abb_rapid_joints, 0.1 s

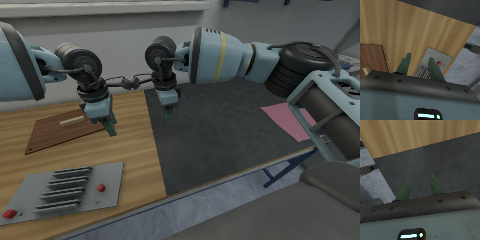R joints 124 23 -92 89 -81 92 155, 528 -89 162, -1 0 -100, 100 0 -1, 45. L joints 142 20 -117 89 -64 75 150, 531 98 163, 0 1 -100, -100 -1 0, 45. Torso joints 416. Base. Head -18 45. Camera 186 -25 486, 67 -22 -71, -31 -95 0
T_ROB_R: MoveAbsJ [124.5,23.3,-92.0,88.6,-81.4,91.8,155.2], vmax, fine, tool0;
T_ROB_R: g_MoveTo 45.3;
T_ROB_L: MoveAbsJ [142.1,19.7,-117.4,88.5,-63.8,75.1,149.6], vmax, fine, tool0;
T_ROB_L: g_MoveTo 44.7;
Set_torso [416.4];
Set_base [0.0,0.0,0.0];
Set_head [-18.0,45.1];

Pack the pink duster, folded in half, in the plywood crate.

Set_base [-0.9,-18.4,0.0];
